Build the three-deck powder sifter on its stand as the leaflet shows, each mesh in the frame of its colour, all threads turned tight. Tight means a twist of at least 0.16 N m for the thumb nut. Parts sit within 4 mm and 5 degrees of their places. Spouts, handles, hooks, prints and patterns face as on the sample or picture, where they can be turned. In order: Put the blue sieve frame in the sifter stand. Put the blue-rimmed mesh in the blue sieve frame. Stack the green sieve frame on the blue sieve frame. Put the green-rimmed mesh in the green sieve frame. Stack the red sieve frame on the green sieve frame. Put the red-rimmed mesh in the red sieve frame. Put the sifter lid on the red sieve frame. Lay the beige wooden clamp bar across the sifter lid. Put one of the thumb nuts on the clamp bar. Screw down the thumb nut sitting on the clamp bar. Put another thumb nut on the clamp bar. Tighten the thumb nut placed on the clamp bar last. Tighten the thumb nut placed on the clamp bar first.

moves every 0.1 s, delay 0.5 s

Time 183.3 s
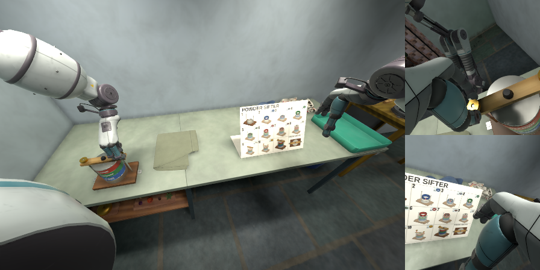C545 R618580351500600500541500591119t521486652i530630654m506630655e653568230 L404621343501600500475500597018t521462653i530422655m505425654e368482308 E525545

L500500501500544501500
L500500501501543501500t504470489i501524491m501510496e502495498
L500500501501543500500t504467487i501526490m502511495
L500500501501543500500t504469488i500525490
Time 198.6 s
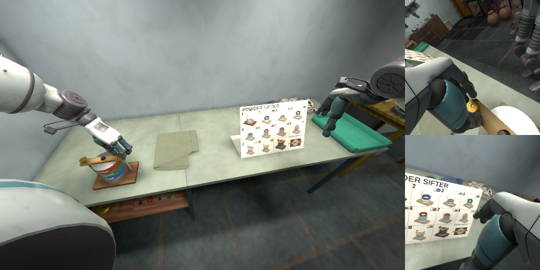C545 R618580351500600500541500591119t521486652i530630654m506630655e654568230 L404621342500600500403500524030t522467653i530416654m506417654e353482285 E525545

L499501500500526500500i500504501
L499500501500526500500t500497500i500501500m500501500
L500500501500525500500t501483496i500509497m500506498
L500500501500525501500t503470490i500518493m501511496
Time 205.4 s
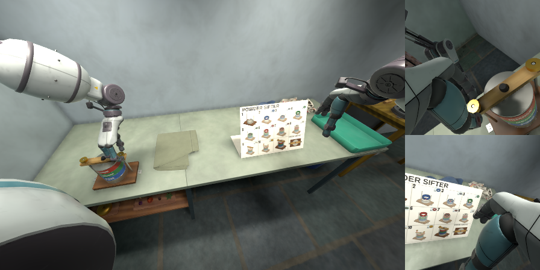C545 R618580351500600500541500591119t521486652i530630654m506630655e654568230 L404621343500600500489500599029t522468653i529418655m506417654e359492304 E525545

L500500501500517500500t501488497i500512497m500503498
L500500501500517500500t502475492i500519494m500507496
L500500501500517500500t504464487i500526491m500511495
L500500500500517501500t502472490i499521492m501509496
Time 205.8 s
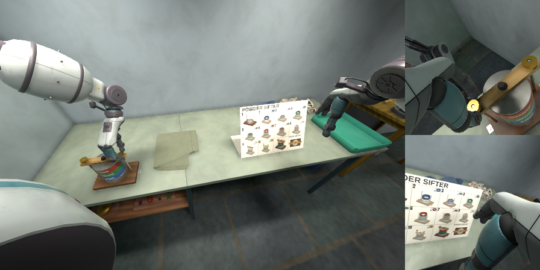C545 R618580351500600500541500591119t521486652i530630654m506630655e654568230 L404621343500600500499500600023t521465653i530419655m506423654e360492305 E525545

L500500499500518501500t501475491i499520493
L500500499501518500500t500472489i498522492
L500500500500518500500t499468487i499525490m501509496
L499500500500515500500
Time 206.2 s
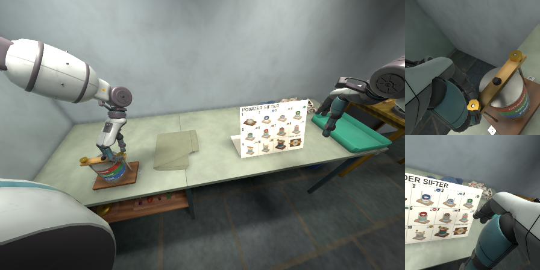C545 R618580351500600500541500591119t521486652i530630654m506630655e654568230 L404621343501600500522500597019t522462653i530421655m506425654e362491308 E525545

L499500500500511500500t497468487
L499500500500508500500
L499500500500507500500
L499500500500506500500e507495503
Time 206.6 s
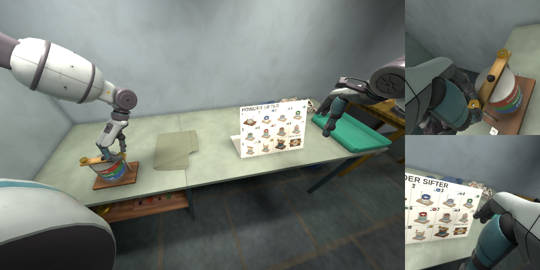C545 R618580351500600500541500591119t521486652i530630654m506630655e653568230 L404621343500600500545500589016t526461652i531422655m506426653e365489310 E525545

L499500500500506500500t496469487
L499500500500509501500
L499500500500513501500
L499500500500516500500
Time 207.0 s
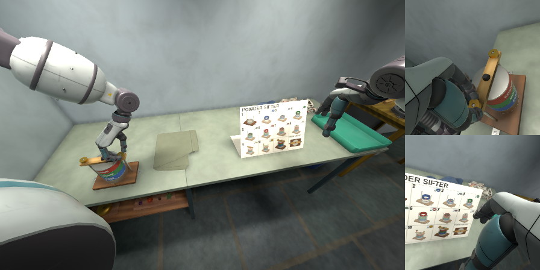C545 R618580351500600500541500591119t521486652i530630654m506630655e654568230 L405621343501600500559500581015t526460652i532422655m505427653e366488310 E525545

L500500500500518500500t495469487
L500500500500519500500
L500500500500518500500
L500500500500518500500t494469487
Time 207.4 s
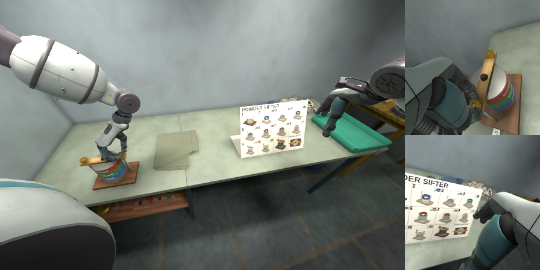C545 R618580351500600500541500591119t521486652i530630654m506630655e654568230 L405621343501600500566500575015t526460652i532422655m505427653e368486311 E525545

L500500500500518500500
L500500500500518501500
L500500500500518501500
L500500500500500500500t493469487
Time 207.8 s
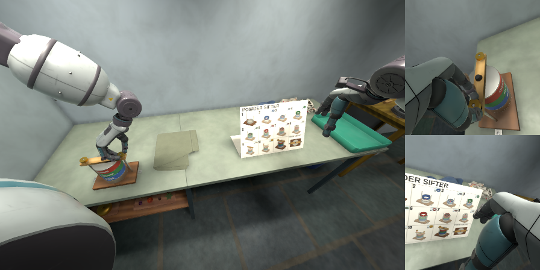C545 R618580351500600500541500591119t521486652i530630654m506630655e654568230 L405621343501600500581500558015t526460652i532422655m505427653e370484312 E525545

hold
Lt491470487
hold
hold
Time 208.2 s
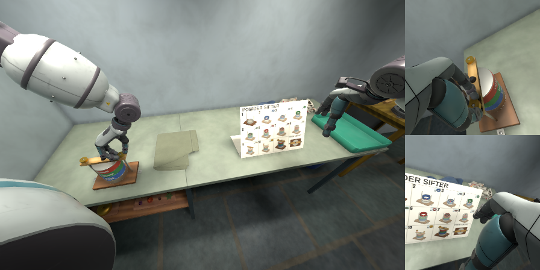C545 R618580351500600500541500591119t521486652i530630654m506630655e654568230 L405621343501600500593500538015t526460652i532422655m505427653e371482311 E525545

Lt495472489i497525490
L500501500500497500500t495486496i498512496m501504498
L500501500500494500500t500501500i501500500m500501500
L500501500499492501500i501500500m500499500
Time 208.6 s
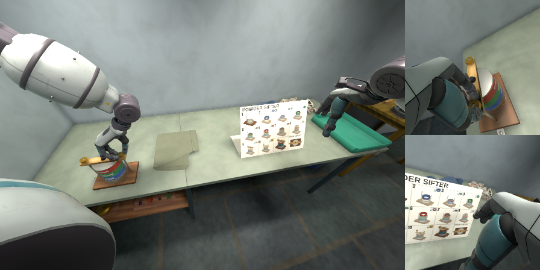C545 R618580351500600500541500591119t521486652i530630654m506630655e654568230 L405621343501600500592499539015t526460652i532421655m505427653e371482311 E525545

L500501500499493501500t501501500i501500500
L500501500500494501500i500499500
L500499500500495500500t500501500m500499500
L500493500t499505500i500495500m500494500
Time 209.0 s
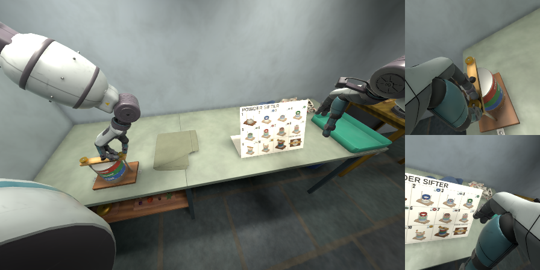C545 R618580351500600500541500591119t521486652i530630654m506630655e654568230 L405621343501600500592499540015t525459652i531421655m505426654e371482311 E525545

L500484499500498500500t497511500i499492499m501487500
L501473496500495500500t496513501i498490499m501484500
L503467492500490500500t497512501i498490500m501486501
L505470489500486500500t498511500i499490500m500489500
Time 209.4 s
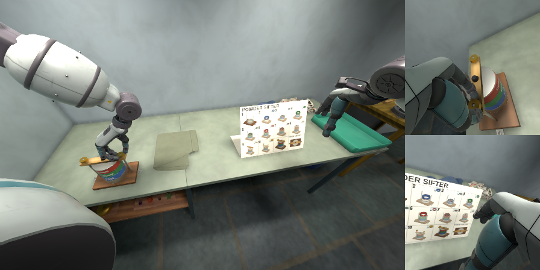C545 R618580351500600500541500591119t521486652i530630654m506630655e654568230 L405621343500600500587500549020t526462652i532419655m505425654e370483311 E525545

L505478488499483500500t499507500i499493500e500487488
L505486487499481500500m500496500
L505491488499481500500
L505494487499481500500t500501500
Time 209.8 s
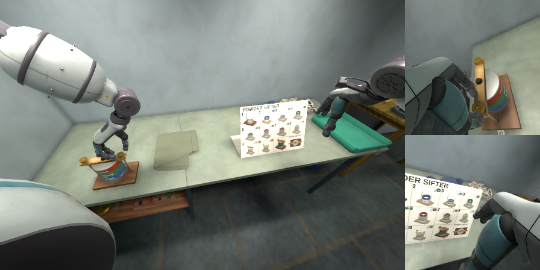C545 R618580351500600500541500591119t521486652i530630654m506630655e654568230 L405615342501600500584500554038t524471653i532412655m505413654e370480307 E525545

L505495487499481500500
L505496486499481500500
L506497486499481500500
L505499487499482500500
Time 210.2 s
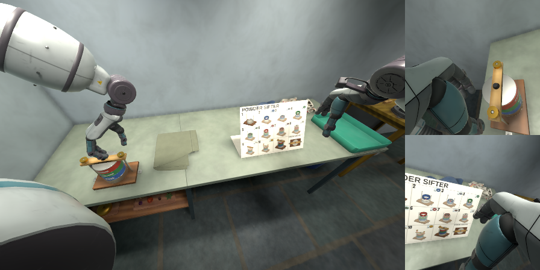C545 R618580351500600501541500591119t521486652i530630654m506630655e654568230 L407605338501600500570499571059t522481653i530402655m505402654e369474302 E525545

L505499489499484500500
L503499491500488500500
L502500494500491500500
L501500497
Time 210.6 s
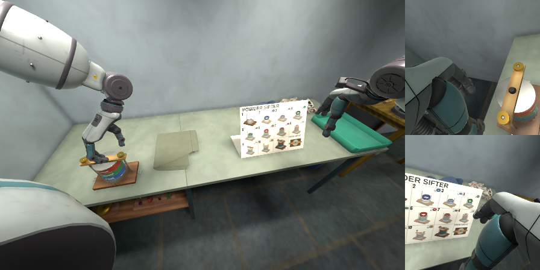C545 R618580351500600500541500591119t521486652i530630654m506630655e654568230 L409603332500600500549500587060t522482653i530402655m506402654e367473299 E525545

hold
L500500500
hold
hold
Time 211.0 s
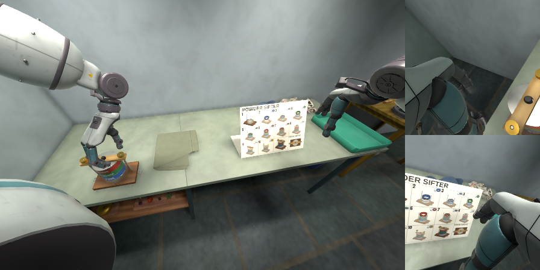C545 R618580351500600500541500591119t521486652i530630654m506630655e654568230 L411602327500600500528500596060t522482653i530402655m506402654e365473296 E525545

hold
hold
hold
hold
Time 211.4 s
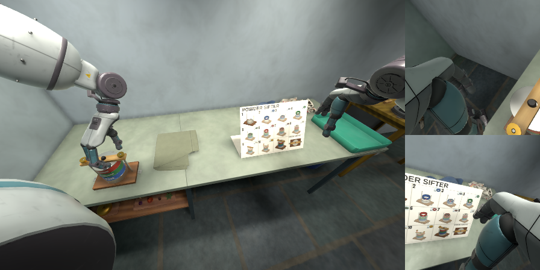C545 R618580351500600500541500591119t521486652i530630654m506630655e654568230 L411602327500600500524500597060t522482653i530402655m506402654e365473295 E525545

hold
hold
hold
hold
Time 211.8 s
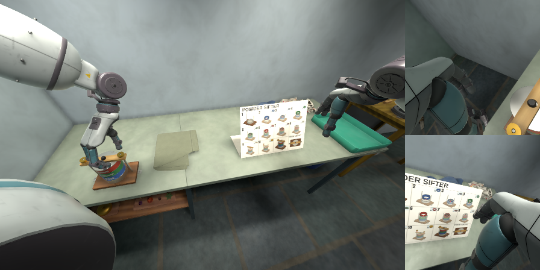C545 R618580351500600500541500591119t521486652i530630654m506630655e654568230 L411602327500600500524500597060t522482653i530402655m506402654e365473295 E525545

hold
hold
hold
hold
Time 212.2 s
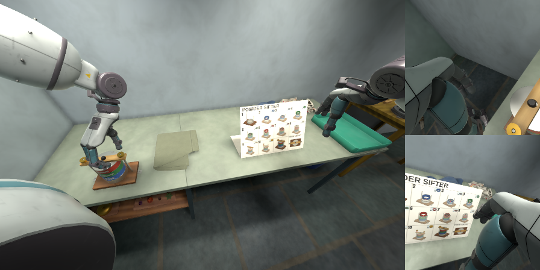C545 R618580351500600500541500591119t521486652i530630654m506630655e654568230 L411602327500600500524500597060t522482653i530402655m506402654e365473295 E525545

done
